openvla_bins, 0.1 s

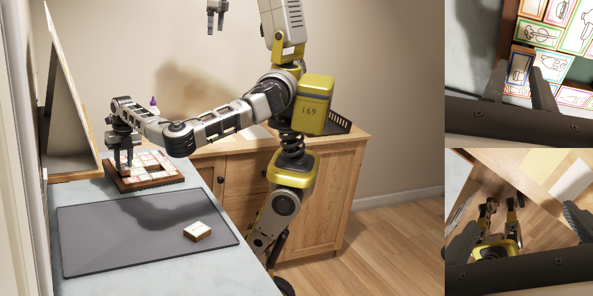R -29 -481 1750, -7 90 42, 31 -38 87, 110. L -334 57 1454, -8 90 42, 87 -15 47, 30. Base. Camera 756, 7 -90 -42

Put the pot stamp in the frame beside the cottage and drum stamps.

128 128 128 128 128 128 255 128 129 129 128 128 128 49 128 128 128
